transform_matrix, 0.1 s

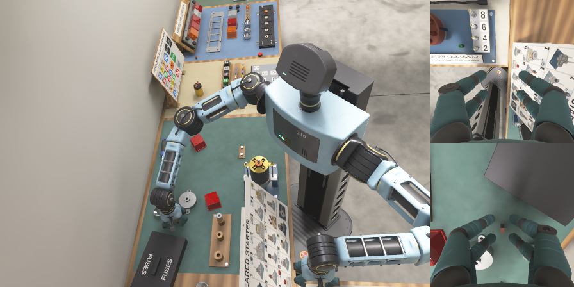R 568 -225 827, 1 0 -100, 90 -44 1, 22, tips 19 -19 131, 19 19 131, -19 19 131, -19 -19 131. L 396 329 1079, 0 -1 -100, 71 -71 0, 50, tips 19 33 131, 19 -33 132, -19 -33 131, -19 34 131. Base. Camera 660 450 2124, -29 -53 -80, -75 64 -16
right matrix: 0.443 0.896 0.005 0.568 0.896 -0.443 -0.003 -0.225 -0.001 0.006 -1.000 0.827; gripper: 0.022; thumb: 0.019 -0.019 0.131; index: 0.019 0.019 0.131; middle: -0.019 0.019 0.131; ring: -0.019 -0.019 0.131
left matrix: 0.706 0.708 0.001 0.396 0.708 -0.706 -0.006 0.329 -0.004 0.005 -1.000 1.079; gripper: 0.050; thumb: 0.019 0.033 0.131; index: 0.019 -0.033 0.132; middle: -0.019 -0.033 0.131; ring: -0.019 0.034 0.131
base: 0.000 0.000 0.000

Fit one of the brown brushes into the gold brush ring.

right matrix: 0.442 0.897 0.008 0.568 0.897 -0.442 -0.003 -0.225 0.001 0.009 -1.000 0.819
left matrix: 0.706 0.708 0.002 0.396 0.708 -0.706 -0.006 0.329 -0.003 0.006 -1.000 1.079; thumb: 0.019 0.034 0.130
